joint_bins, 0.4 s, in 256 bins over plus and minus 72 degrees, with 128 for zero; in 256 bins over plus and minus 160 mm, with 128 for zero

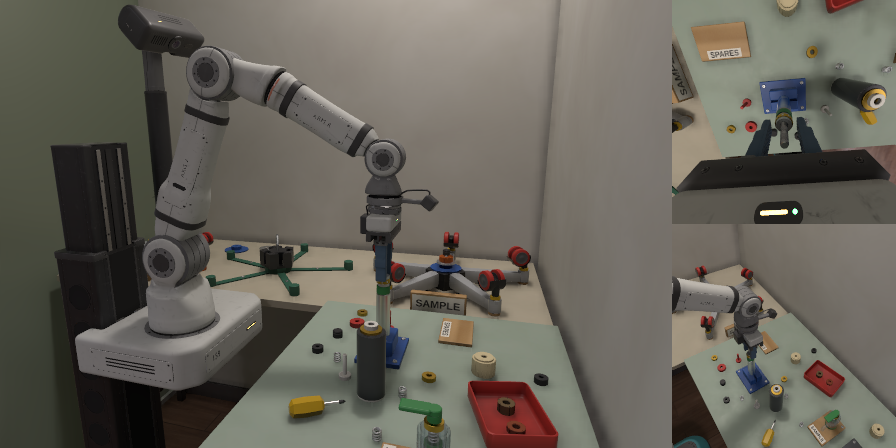R joints -4 13 108 0 59 4, 522 28 174, -1 -1 -100, 0 -100 1, 36. Torso joints 409. Camera 704 -822 465, -30 93 -22, 95 31 -1

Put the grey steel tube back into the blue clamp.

128 126 125 128 132 128 152 128
